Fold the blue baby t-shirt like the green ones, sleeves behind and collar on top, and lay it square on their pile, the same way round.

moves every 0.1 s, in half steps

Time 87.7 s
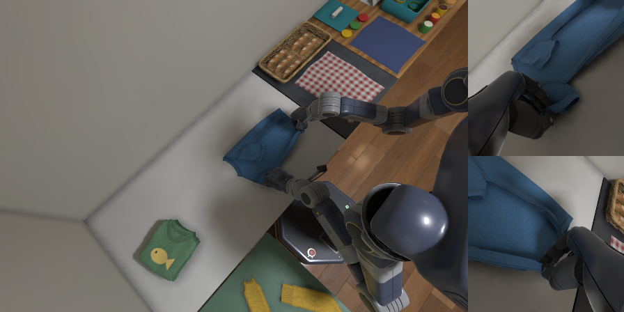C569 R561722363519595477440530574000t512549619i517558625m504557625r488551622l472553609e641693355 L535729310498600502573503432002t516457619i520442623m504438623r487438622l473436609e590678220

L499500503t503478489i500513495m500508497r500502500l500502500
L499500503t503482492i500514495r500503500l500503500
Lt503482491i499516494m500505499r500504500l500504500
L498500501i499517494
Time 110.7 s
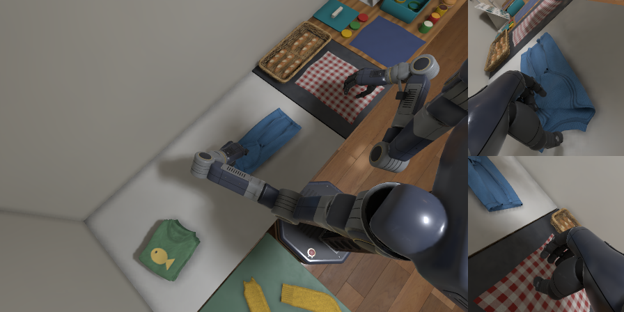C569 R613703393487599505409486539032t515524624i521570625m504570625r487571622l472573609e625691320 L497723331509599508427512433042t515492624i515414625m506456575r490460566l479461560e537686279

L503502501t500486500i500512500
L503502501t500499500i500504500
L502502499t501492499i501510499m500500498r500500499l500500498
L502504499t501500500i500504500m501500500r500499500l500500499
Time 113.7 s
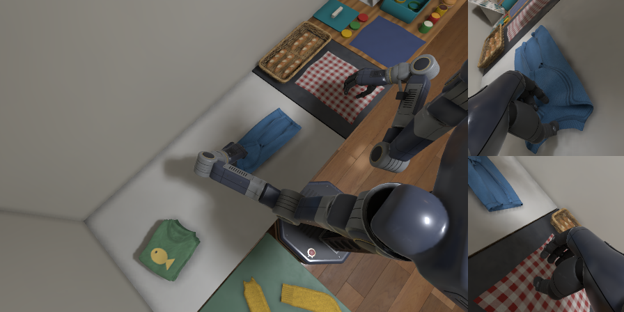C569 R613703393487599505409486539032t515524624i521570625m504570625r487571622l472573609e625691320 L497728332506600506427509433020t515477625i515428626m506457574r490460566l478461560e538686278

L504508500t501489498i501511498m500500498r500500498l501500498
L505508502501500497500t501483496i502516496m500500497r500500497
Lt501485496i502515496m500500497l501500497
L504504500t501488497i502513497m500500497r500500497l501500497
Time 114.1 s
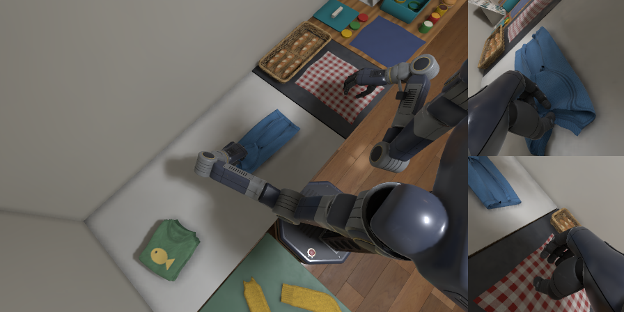C569 R613703393487599505409486539032t515524624i521570625m504570625r487571622l472573609e625691320 L498729332507599507427510433000t516461621i517443622m506457571r490460564l479461557e538686279

L504504498502500499500t500495499i500506499m500500497r500500497
L504502498t500495499i500506499m500500497r500500497l501500498
L504502500501500497500i500505499m500500497r500500497l500500498
Lm500500497l500500498
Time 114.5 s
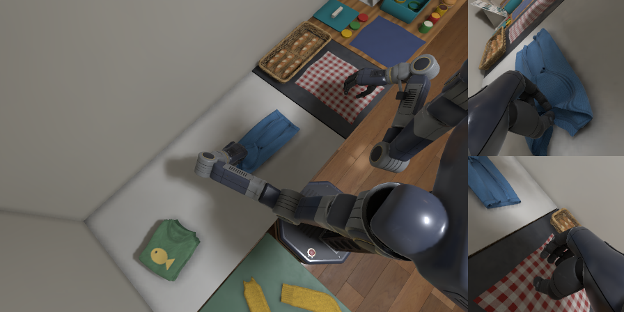C569 R613703393487599506409486539032t515524624i521570625m504570625r487571622l472573609e625691320 L498729333509599508427512433000t516460622i517445623m507456567r490460560l479461554e538686279

L503504501t500496500i500503500m500500497r500500497l500500498
L505504502502500499500t501493499i501505499m500500497l500499498
Lr500499498
Lt500495499i500504499m500499498l500499499
Lt500498500i500502500r499499499l500499499
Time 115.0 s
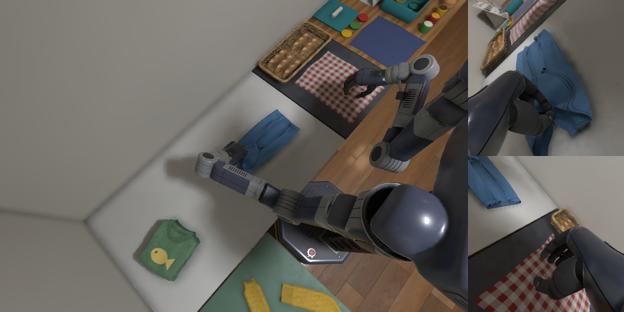C569 R613703393487599505409486539032t515524624i521570625m504570625r487571622l472573609e625691320 L498729333509599509427513433000t516460623i516445624m507456564r490459557l479459552e538686279

Lt500499500i500501500r499498499
Lt500500501i500499500m500500502r499499500l500500501
Lt500501501i500498501m500500503r500500502l500501502
Lt500497499i500502499m500501504r500501503l501501503
Lt500492497i501508498m500500502r500500501l501500501
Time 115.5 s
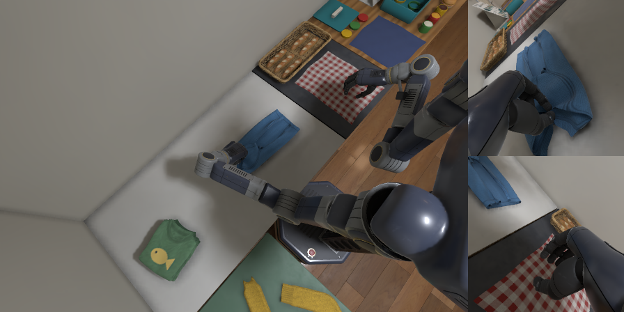C569 R613703393487599505409486539032t515524624i521570625m504570625r487571622l472573609e625691320 L498729333509599509427513433000t516460623i516445624m507456567r490459559l479460554e538686279

Lt501491497i502509497m500500499r500499499l500499499
Lt501491497m500500497r500499498l500499498
Lt501490496i502509496m500500497r500499498
Li501510496m500499498r500499498l500499498
L504506498m500499498
hold
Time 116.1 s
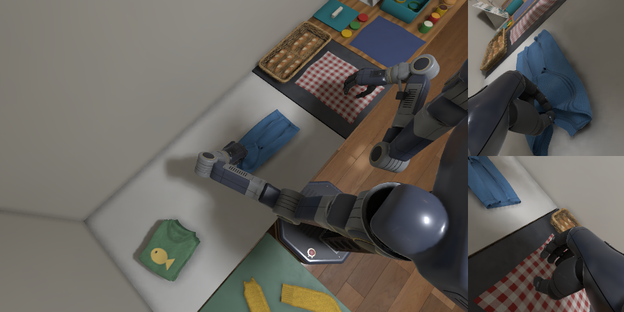C569 R613703393487599505409486539032t515524624i521570625m504570625r487571622l472573609e625691320 L499729333509599509427513433000t516460623i517445624m507455563r490457556l478458551e538686279

hold
L502504499
L504494500495500504500
L505484502492498508500
L506474504490500511500
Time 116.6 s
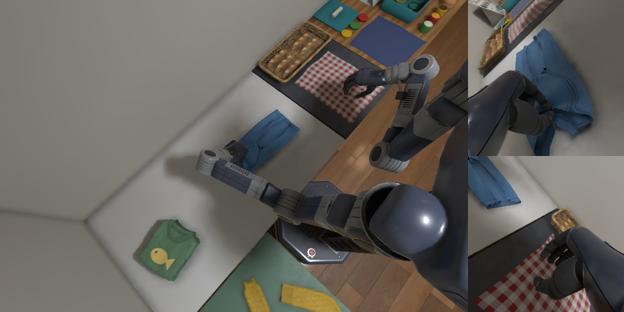C569 R613703393487599505409486539032t515524624i521570625m504570625r487571622l472573609e625691320 L499727333506600506427509432000t516460623i516446624m507455563r490457556l478458551e539687279

L508468503489500514500
L511464506487500515500
L513462510487500515500
L515460513485500515500
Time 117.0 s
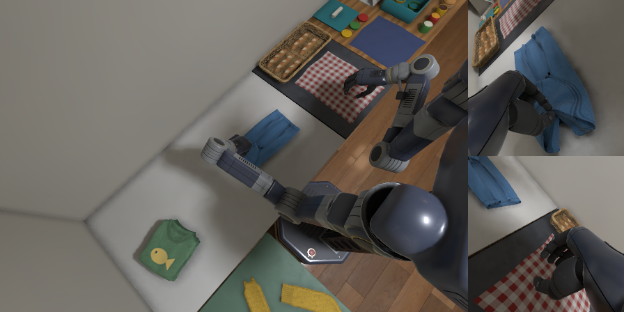C569 R613703393487599505409486539032t515524624i521570625m504570625r487571622l472573609e625691320 L500720334495600496427494432000t516460623i516446624m507455563r490457556l478458551e540687280

L520460515485500515500
L524460520486500517500
L528462523486500517500
L531466526485500515500
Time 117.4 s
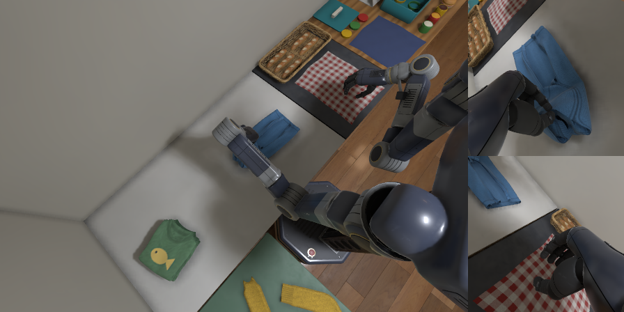C569 R613703393487599505409486539032t515524624i521570625m504570625r487571622l472573609e625691320 L505711339483597485429477434000t516460623i517446624m507455563r490457556l478458551e540686283

L534468527485500515500
L535472528485500515500
L535476530487500515500
L536482532489500514500
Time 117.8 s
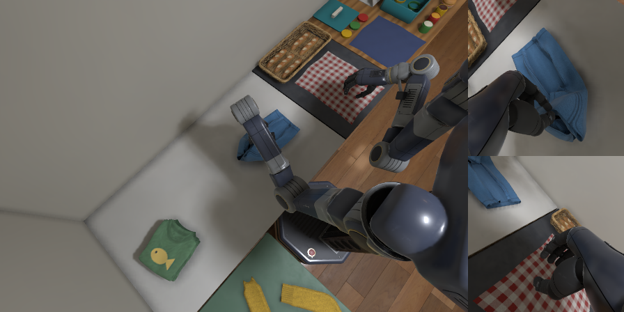C569 R613703393487599505409486539032t515524624i521570625m504570625r487571622l472573609e625691320 L512705345472592474432461438000t516460623i517446624m507455563r490457556l478458551e540684289

L535486530489500514500
L535490528490500511500t501489496
L534494527491500510500
L530498524492500508500
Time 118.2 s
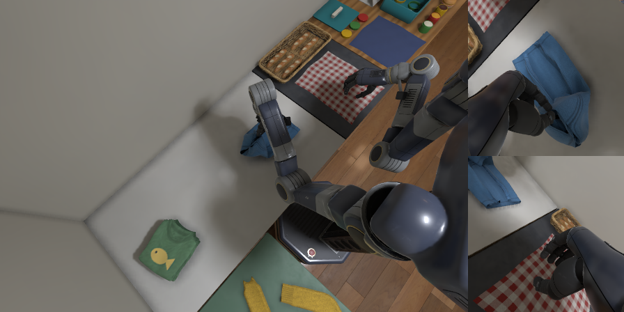C569 R613703393487599505409486539032t515524624i521570625m504570625r487571622l472573609e625691320 L519702352463587466436450441000t516460623i517446624m507455563r490457556l478458551e541681294

L527500521494500507500
L522500519494500507500
L520500515496500506500
L512502508
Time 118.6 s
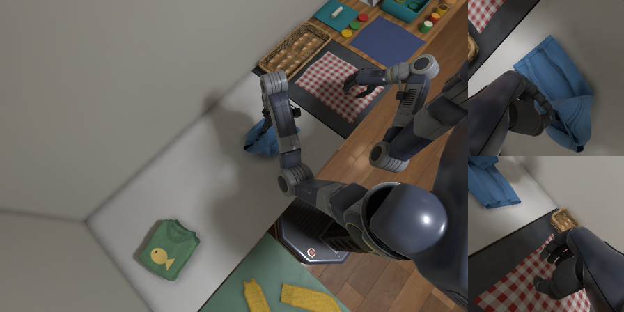C569 R613703393487599505409486539032t515524624i521570625m504570625r487571622l472573609e625691320 L524702356459583462439444444000t516460623i517446624m507455563r490457556l478458551e542680298

hold
hold
hold
hold
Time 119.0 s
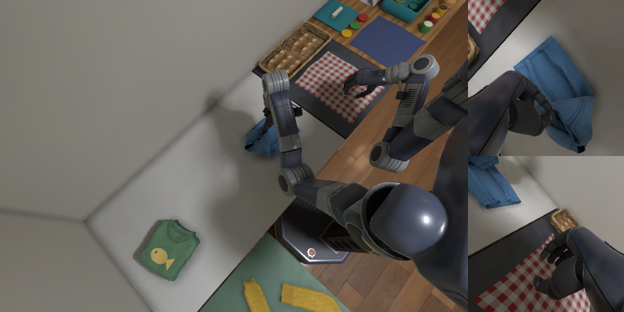C569 R613703393487599505409486539032t515524624i521570625m504570625r487571622l472573609e625691320 L524703356459583462439444444000t516460623i517446624m507455563r490457556l478458551e542680298

hold
hold
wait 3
L509500505497500503500
L516504512495500504500
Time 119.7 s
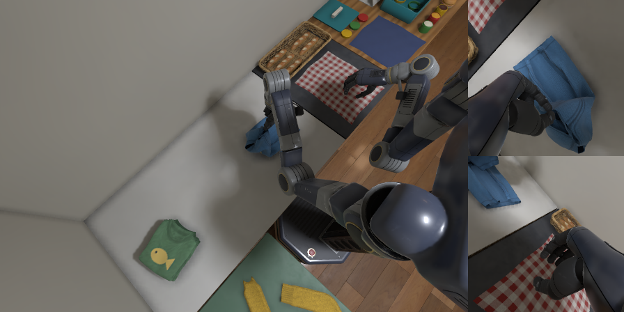C569 R613703393487599505409486539032t515524624i521570625m504570625r487571622l472573609e625691320 L525703357458582461440442444000t516460623i517446624m507455563r490457556l478458551e542679299

L523508518494500507500
L527510521492500508500
L528514523492500508500
L528518523493500510500
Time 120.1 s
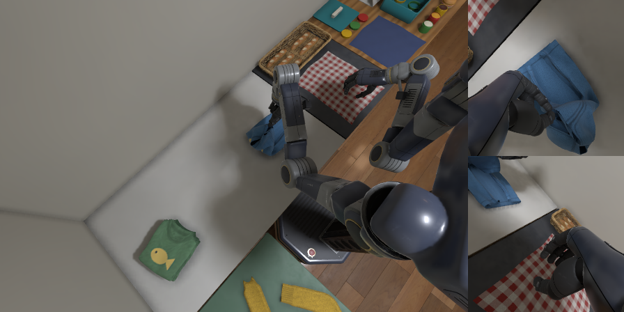C569 R613703393487599505409486539032t515524624i521570625m504570625r487571622l472573609e625691320 L530706363453577456444436448000t516460623i517446624m507455563r490457556l478458551e544677303

L529524522491502510500
L528528523490502511500
L524530520490500513500
L523532516491500510500
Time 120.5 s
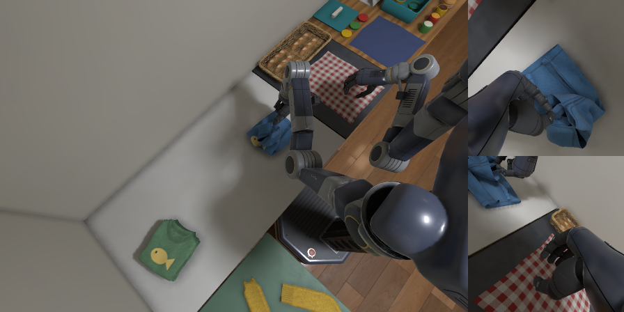C569 R613703394487599505409486539032t515524624i521570625m504570625r487571622l472573609e625691320 L536712367446568451450427454000t516460623i517446624m507455563r490457556l478458551e548674308

L516534512491500510500
L513534510493500510500
L511532506493500510500
L508530503492500508500
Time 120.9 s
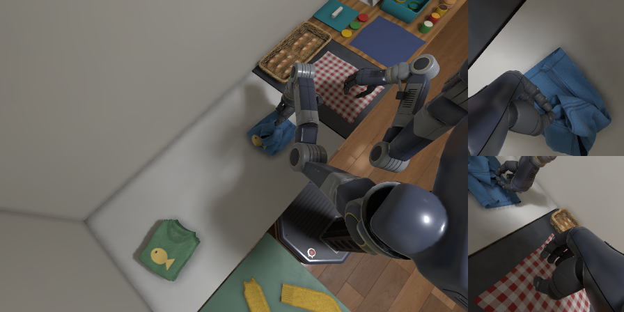C569 R613703394487599505409486539032t515524624i521570625m504570625r487571622l472573609e625691320 L538719370442561446455420459000t516460623i517446624m507455563r490457556l478458551e551671313

L503524503494500507500
L503520501496500506500
L501510497
L501502497
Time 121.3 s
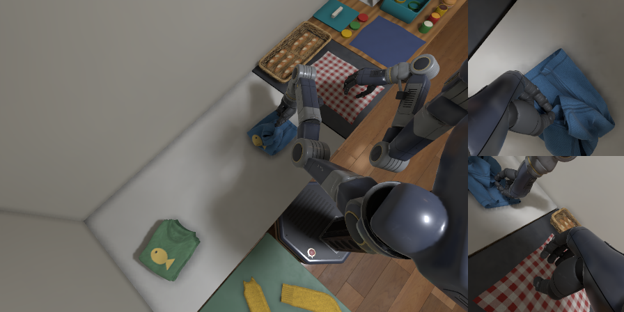C569 R613703394487599505409486539032t515524624i521570625m504570625r487571622l472573609e625691320 L539723370440557444458418461000t516460623i517446624m507455563r490457556l478458551e553670315

hold
hold
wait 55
L502496499502500499500
L505492502
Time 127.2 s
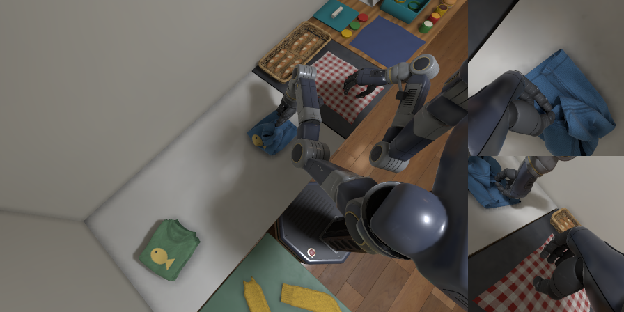C569 R613703394487599505409486539032t515524624i521570625m504570625r487571622l472573609e625691320 L539723370440558445458418461000t516460623i517446624m507455563r490457556l478458551e553670315

L506490504503500497500
L510490507
L512490508503500497500
L513490510505500496500
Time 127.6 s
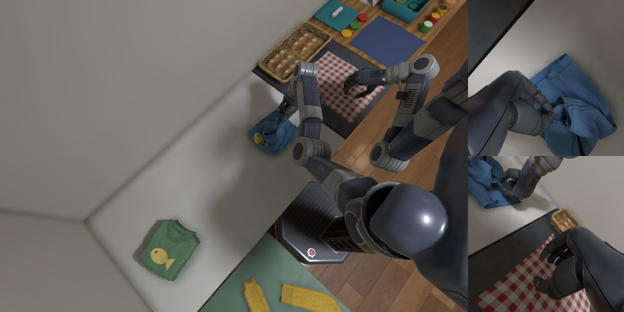C569 R613703394487599505409486539032t515524624i521570625m504570625r487571622l472573609e625691320 L541721373441561446455420459000t516460623i517446624m507455563r490457556l478458551e553669316

L514492511505500496500
L516494512505500496500
L516496512506500493500
L516498511506500493500
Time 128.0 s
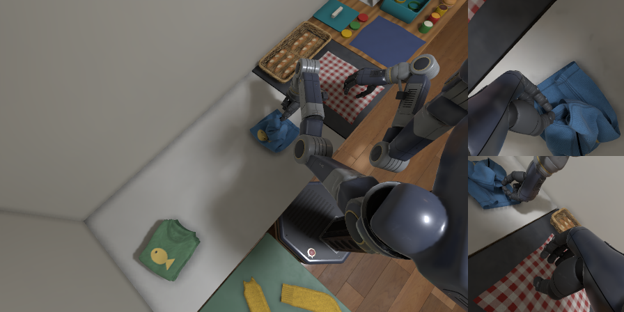C569 R613703394487599505409486539032t515524624i521570625m504570625r487571622l472573609e625691320 L545720376444565448452424456000t516460623i517446624m507455563r490457556l478458551e554668317

L514498511505500496500
L514500511505500496500
L513500510505500496500
L512502508503500497500
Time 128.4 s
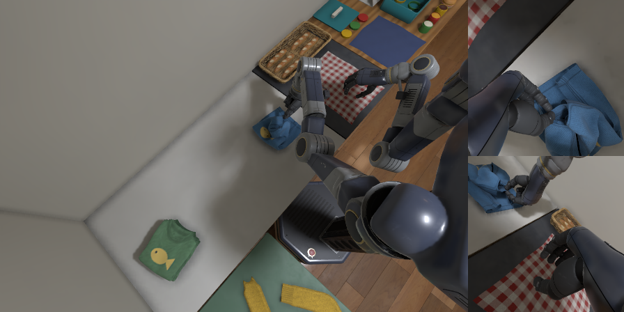C569 R613703394487599505409486539032t515524624i521570625m504570625r487571622l472573609e625691320 L548720379446568451450427454000t516460623i517446624m507455563r490457556l478458551e555666318

L510502507503500497500
L506500504
L504500500502500499500
hold
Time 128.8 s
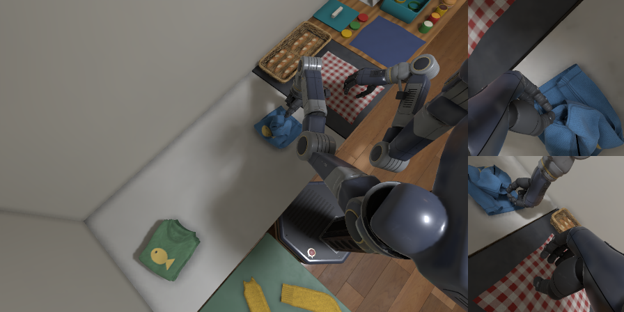C569 R613703394487599505409486539032t515524624i521570625m504570625r487571622l472573609e625691320 L549721380447569451449428453000t516460623i517446624m507455563r490457556l478458551e556666319

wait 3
L498498496
L498498495
hold
hold
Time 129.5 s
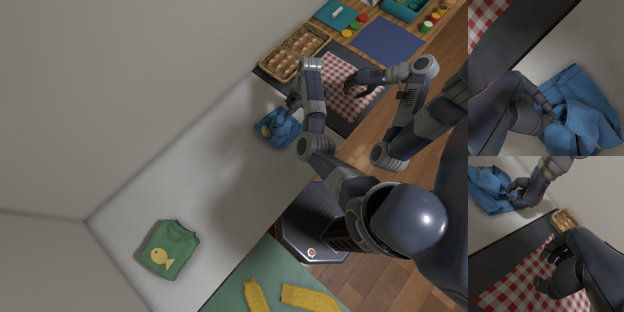C569 R613703394487599505409486539032t515524624i521570625m504570625r487571622l472573609e625691320 L549721380447570451449428453000t516460623i517446624m507455563r490457556l478458551e556666319

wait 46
L502500499502500499500
L502500499503500497500t501490496i502509497
L502500499t501494498i501505499m500500502r500501502l500501501
L502500499503500497500t500503500i500497500m500501504r500503504l501502505
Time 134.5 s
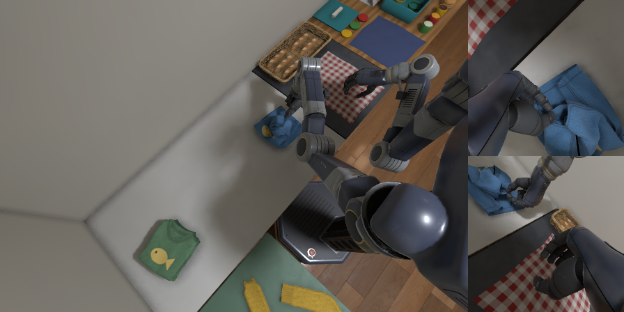C569 R613703394487599505409486539032t515524624i521570625m504570625r487571622l472573609e625691320 L549721380448571452448429452000t516460623i517446624m507455563r490457557l478458551e556666318

L503500501t499509501i498491501m499501509r500502508l501503506
L503498501503500497500m499501506r500501507l501502507
L504498500t499510501i498490501r500500505
L504498500504500498500t500506501i499495501m500500502l500500502
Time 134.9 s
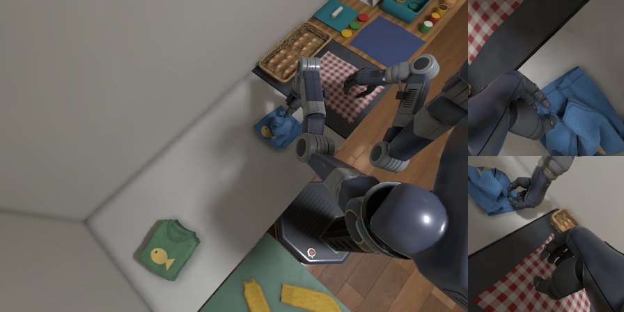C569 R613703394487599505409486539032t515524624i521570625m504570625r487571622l472573609e625691320 L550721381450573454446432451007t515469624i515437625m506456570r490460565l479461558e556667318

L504498500504500498500t500505500i499495500m500500502r500500501l500500501
L504498498503500497500i500497500m500500502r500500501
L505496502503500497500i500498500m500500502
L508494503503498497500t500502500i500498500m500500502
